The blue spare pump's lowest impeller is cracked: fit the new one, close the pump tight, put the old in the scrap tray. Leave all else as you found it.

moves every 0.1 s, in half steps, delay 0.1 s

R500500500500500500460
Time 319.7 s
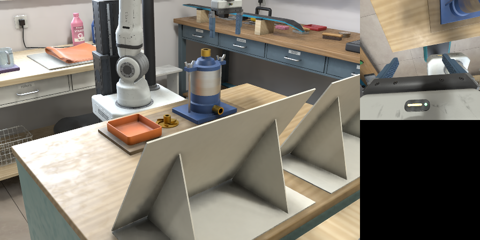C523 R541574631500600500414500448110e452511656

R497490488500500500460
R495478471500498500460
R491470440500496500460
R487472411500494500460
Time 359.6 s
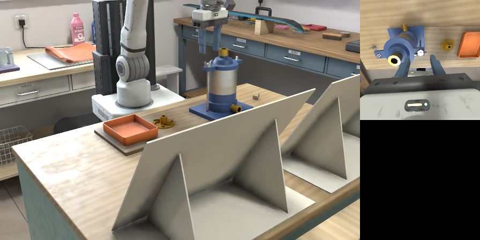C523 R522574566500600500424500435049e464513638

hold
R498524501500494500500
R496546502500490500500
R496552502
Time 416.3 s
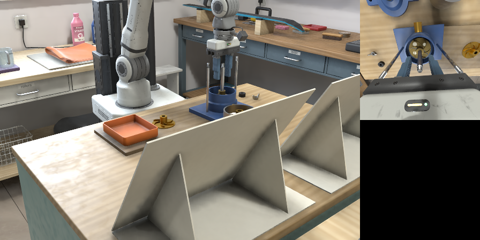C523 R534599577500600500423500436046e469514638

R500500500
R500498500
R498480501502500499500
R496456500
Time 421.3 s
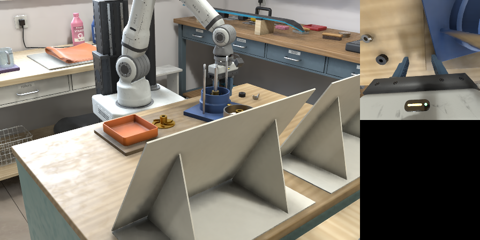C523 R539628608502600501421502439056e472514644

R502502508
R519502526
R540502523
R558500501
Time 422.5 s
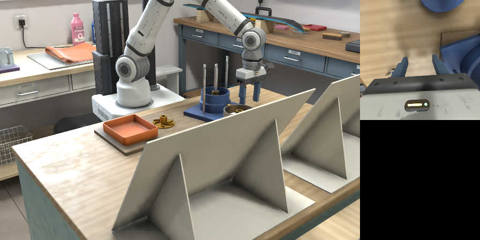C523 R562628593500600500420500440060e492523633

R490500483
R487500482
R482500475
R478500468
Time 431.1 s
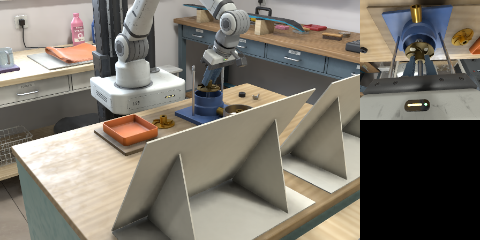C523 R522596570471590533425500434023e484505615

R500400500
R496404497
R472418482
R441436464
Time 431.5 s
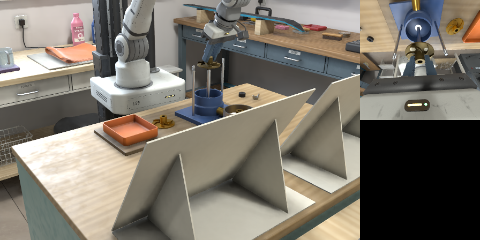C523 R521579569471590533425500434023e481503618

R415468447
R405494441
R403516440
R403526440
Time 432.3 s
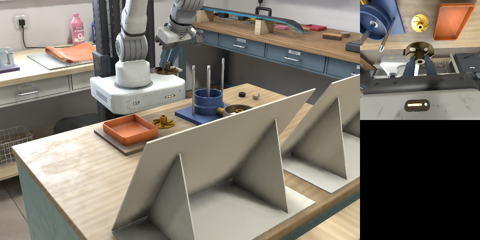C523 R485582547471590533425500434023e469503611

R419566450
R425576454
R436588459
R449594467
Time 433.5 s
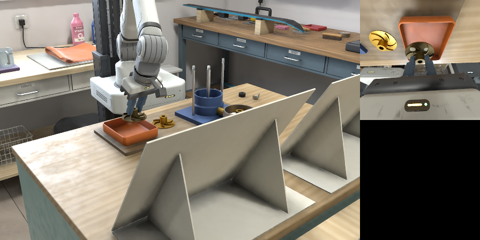C523 R463612533471590533425500434023e463514593

R497534499
R495550498
R496550497
R500538500
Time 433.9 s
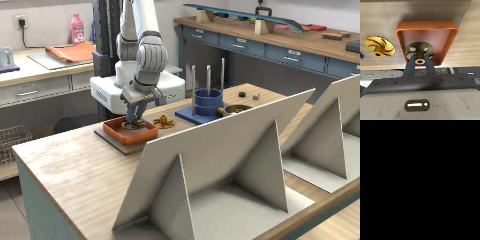C523 R462621533471590533425500434023e463517589

R501526502
R501514502
R500506500
hold
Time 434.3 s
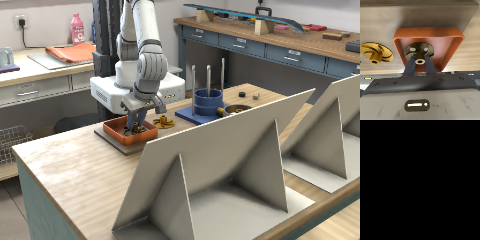C523 R462624533471590533425500434023e464518588

hold
R500500500
hold
hold
hold
R500498500
hold
hold
hold
R500500500500500500511
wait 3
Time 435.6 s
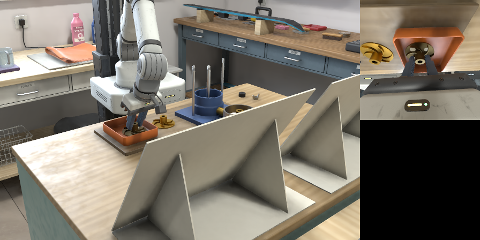C523 R463624533471590533425500434031e464518588

hold
hold
R498494501
R498486501
R500474500
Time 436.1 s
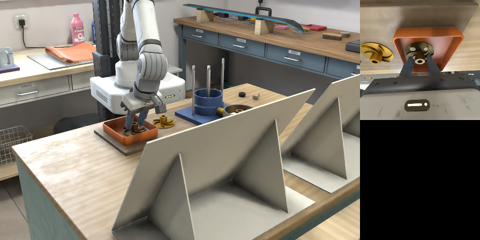C523 R462624533471590533425500434034e464518588

R504464503
R517460512
R532460525
R552468540
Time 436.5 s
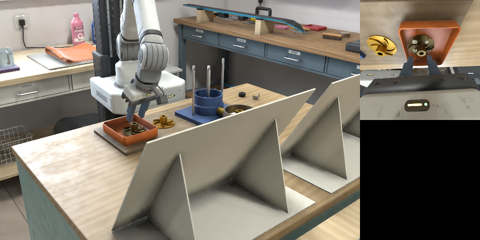C523 R464617534471590533425500434034e464515591

R566476551
R572490554
R571500552
R557512541
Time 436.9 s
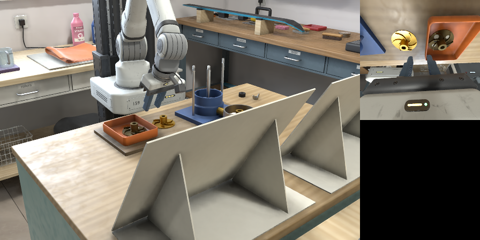C523 R477613544470590533425500434034e468511598

R539518530
R518516516
R507508506
hold
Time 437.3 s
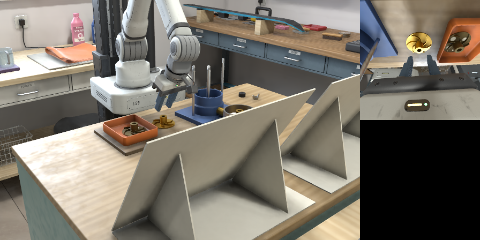C523 R485616550471590533425500434034e472510600

hold
hold
R500522500
R500544500
R498550501
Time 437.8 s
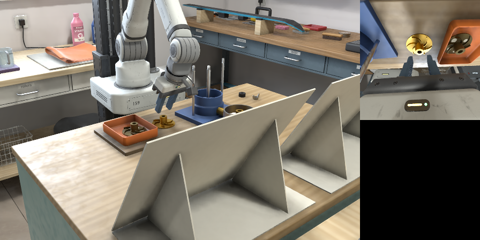C523 R485619550471590533425500434034e473510600

R500538500
R498520501
hold
R500500500
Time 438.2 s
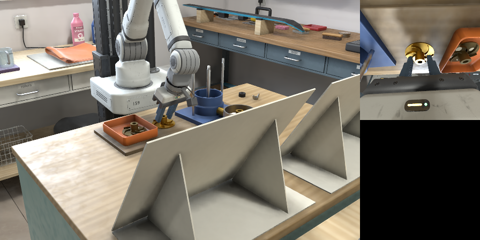C523 R484625550471590533425500434034e474514596

hold
hold
R500500500500500500477
hold
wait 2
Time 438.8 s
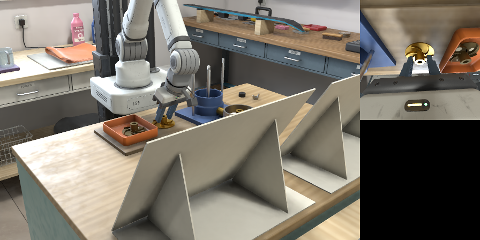C523 R484625550471590533425500434030e474514596

hold
hold
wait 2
R500488500
R500472500
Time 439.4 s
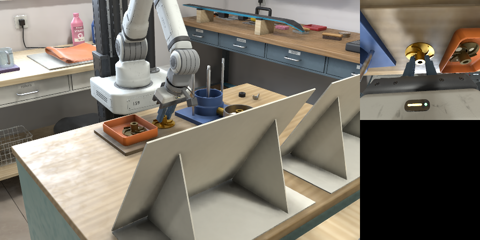C523 R484625550471590533425500434023e474513596

R501448502
R501428502
R505406502
R509394505500500500500
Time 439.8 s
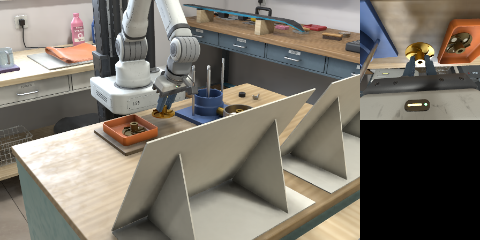C523 R485614550471590533425500434023e473510600

R514390507
R519390511
R527394514
R536398520
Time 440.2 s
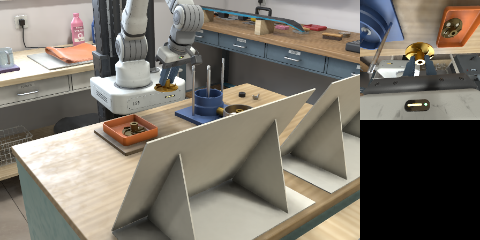C523 R488592551471590533425500434023e470504609

R550406527
R565418534
R580442542
R589468547
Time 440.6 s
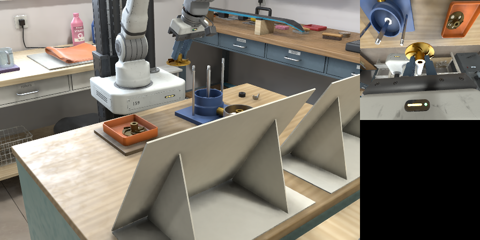C523 R501573558471590533425500434023e472500617

R593496551
R589520548
R572536539
R550542527
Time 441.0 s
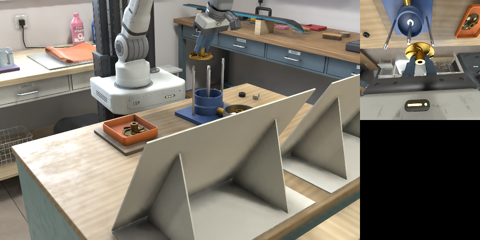C523 R518576568471590533425500434023e479502619

R527532514
R509516505
hold
hold
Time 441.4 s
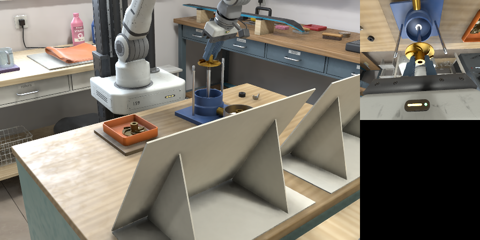C523 R522580570471590533425500434023e481503618

hold
R500500500
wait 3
R500500500
R499504503
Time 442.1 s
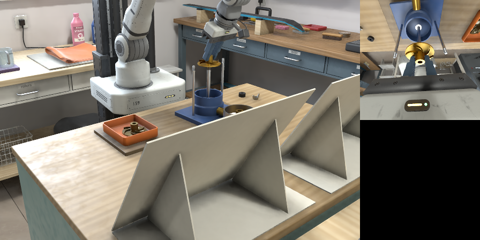C523 R522580569471590533425500434023e481503618

R499510503
R500510500
R500510500
R500510500
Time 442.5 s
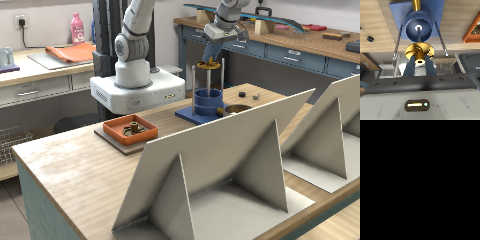C523 R522582570471590533425500434023e481503618

R498510501
R500510500
R500510500
R500510500
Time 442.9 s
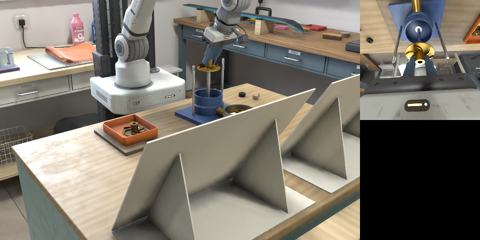C523 R522585570471590533425500434023e482503618

R500508500
hold
hold
hold
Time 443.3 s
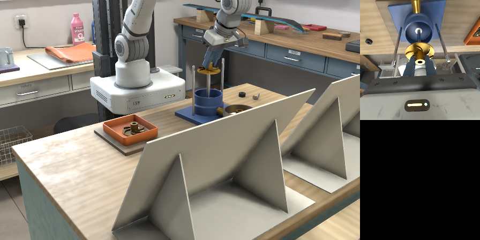C523 R522586570471590533425500434023e482504617

R499516503
R498536501
R500560500
R500574500
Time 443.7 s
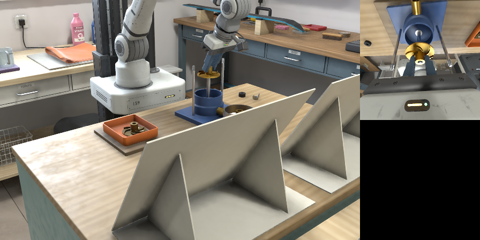C523 R522591570471590533425500434023e483504617

R500582500
R500580500
R498564501
R498544501
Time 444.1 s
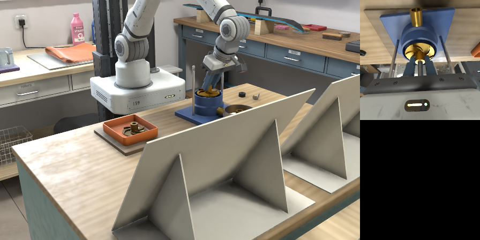C523 R522608570471590533425500434023e487508612

R500524500
R501516502
hold
hold
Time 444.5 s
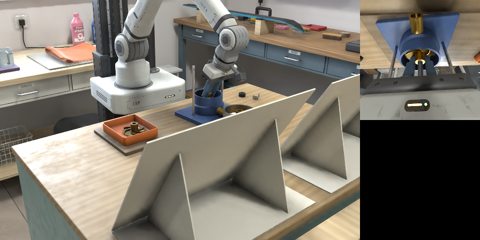C523 R522613570471590533425500434023e488510610

R500498500
hold
hold
hold
R500500500500500500511
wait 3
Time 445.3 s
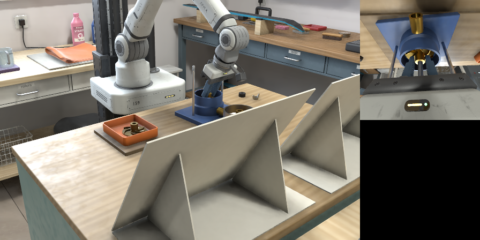C523 R522613570471590533425500434034e488510610

R500498500
R498484501
R498464501
R500438500
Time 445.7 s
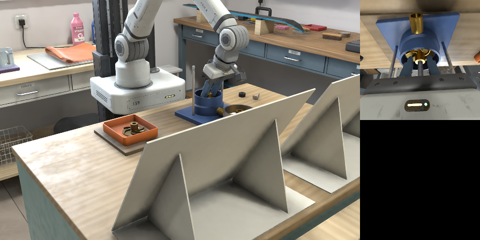C523 R522612570471590533425500434034e488510610

R500418500
R500406500
R500404500
R500410500
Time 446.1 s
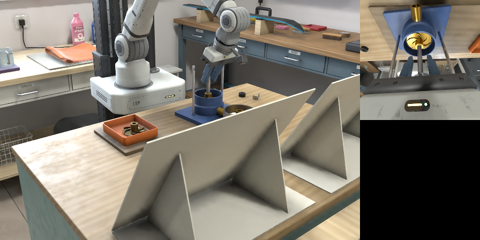C523 R522597570471590533425500434034e484506615

R500422500
R499450503
R500478500
hold
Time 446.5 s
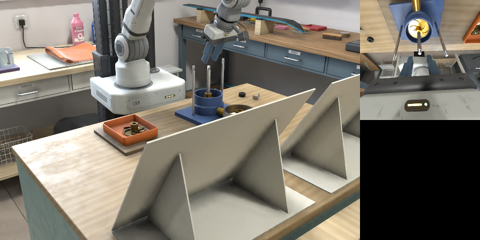C523 R522581570471590533425500434034e481503618

hold
hold
R501496502500500500540
R501492497497496499540
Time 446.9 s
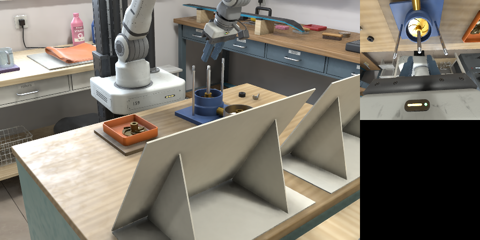C523 R522581570471590533425500434034e481503618

R510490480495482494540
R520494457490464489540
R531508434488448484540
R538520422486438480540
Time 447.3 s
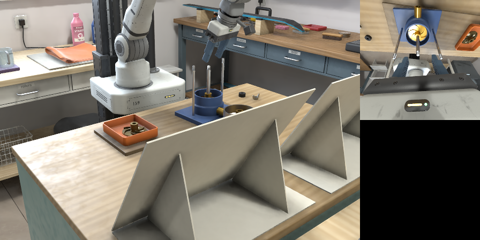C523 R525580564471593524437500422061e482503618

R542530420487432477540
R544538419490430474535
R546544420493430472500
R545550421495432471500
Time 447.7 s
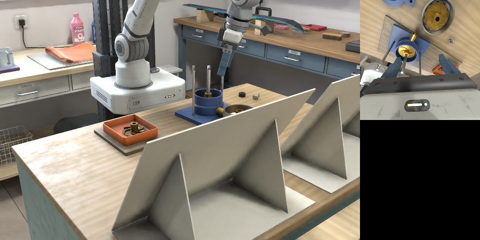C523 R533586548480598505479501402097e486507614

R544558426498434472500
R542564434501440475500
R530562452502456481500
R518554472501474488500
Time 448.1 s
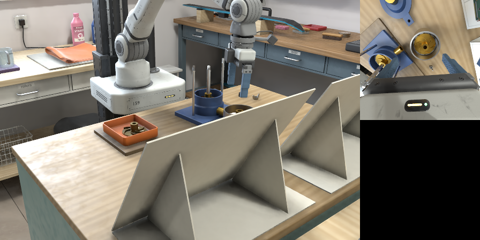C523 R542598534496600500523501403110e489513606

R506532490
hold
R500500500499500498500
hold
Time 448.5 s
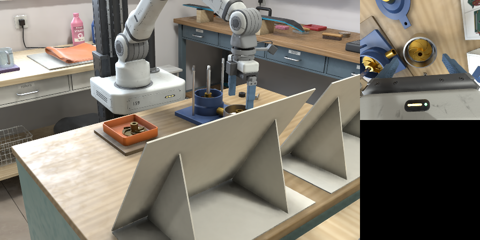C523 R543603531500600500530500405110e490516602

hold
R500520500
R502544499
R502566499
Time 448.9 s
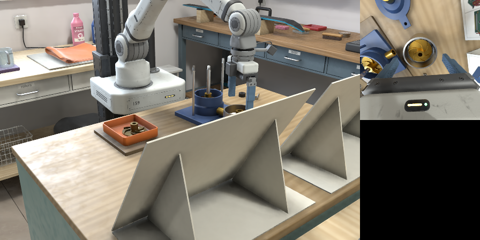C523 R543606532500600500530500405110e490516602

R500574500
R498578501
R498572501
R500554500
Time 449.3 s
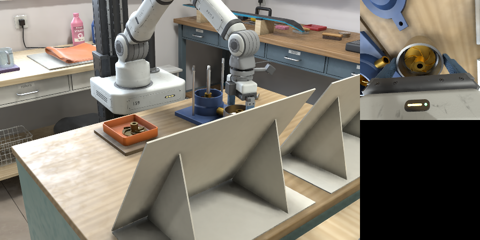C523 R543621531500600500530500405110e493520599

R500534500
R500516500500500500500
hold
hold
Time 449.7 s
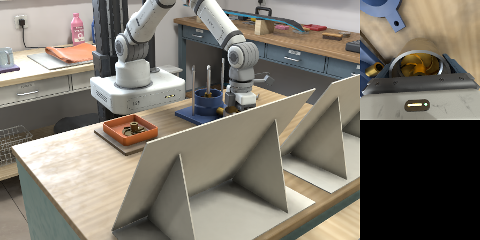C523 R543627531500600500530500405110e494524596

hold
hold
R498500501500500500476
hold
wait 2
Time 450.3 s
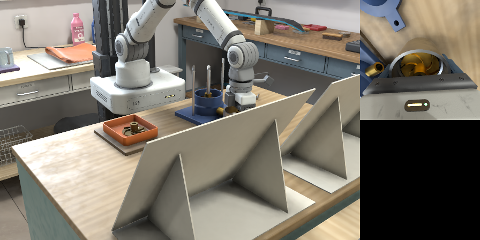C523 R543627531500600500530500405098e494524596

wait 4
R501488502
R501472502
R501444502
R499414503
